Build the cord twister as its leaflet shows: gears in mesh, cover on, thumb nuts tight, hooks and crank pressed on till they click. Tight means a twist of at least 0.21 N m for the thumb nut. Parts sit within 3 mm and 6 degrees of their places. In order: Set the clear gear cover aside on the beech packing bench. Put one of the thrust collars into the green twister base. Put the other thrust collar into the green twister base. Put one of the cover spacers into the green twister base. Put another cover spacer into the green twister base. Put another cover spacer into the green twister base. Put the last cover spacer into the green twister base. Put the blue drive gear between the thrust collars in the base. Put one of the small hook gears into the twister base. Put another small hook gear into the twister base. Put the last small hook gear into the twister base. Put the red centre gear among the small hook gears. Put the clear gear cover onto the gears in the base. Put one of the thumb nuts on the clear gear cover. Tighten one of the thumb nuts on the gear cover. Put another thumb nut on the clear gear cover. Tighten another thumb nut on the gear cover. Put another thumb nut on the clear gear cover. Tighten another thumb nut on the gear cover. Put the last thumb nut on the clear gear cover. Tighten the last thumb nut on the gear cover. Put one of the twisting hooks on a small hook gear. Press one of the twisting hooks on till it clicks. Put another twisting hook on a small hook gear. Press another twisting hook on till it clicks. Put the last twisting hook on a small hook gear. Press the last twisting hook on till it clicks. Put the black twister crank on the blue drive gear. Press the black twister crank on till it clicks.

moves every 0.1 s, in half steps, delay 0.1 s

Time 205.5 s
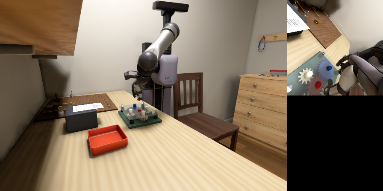C514 R492541402500600499462501592029t513511591i513568591m506537562r492534555e535461438

hold
hold
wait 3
Rt500499503i500503505m499499504
Rt501493509i502509511m499503519
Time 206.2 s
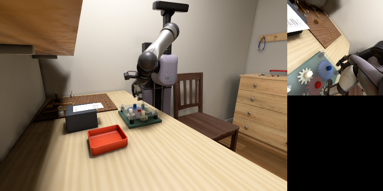C514 R492541402500600500462500592029t513511591i513568591m506537562r492534555e535461438

Rt501486512i502516512m499523537
Rt499482509i504516507m500544536
Rt500486503i505508502m501546521
Rt499493500i505503500m502531505
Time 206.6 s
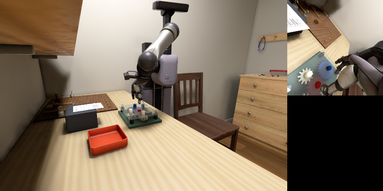C514 R492541402500600500462500592063t514496604i515586604m504558600r492534555e535461438

Rm501515500
hold
R499500503t500504501i500494501m500495500
R492500507500506500500t500511501i500486501m500488500
